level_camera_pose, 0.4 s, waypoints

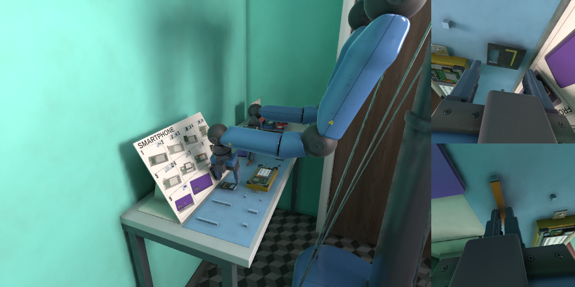R 143 501 1080, -15 94 -30, 90 0 -44, 10. L 27 484 860, 15 94 30, -90 0 44, 70. Base. Camera 1309, -2 36 93, 100 5 0
R536625520485594470590500456010 L507621465515594530410500544070 B500500500

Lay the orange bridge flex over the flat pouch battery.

R537618514485594470590500456007
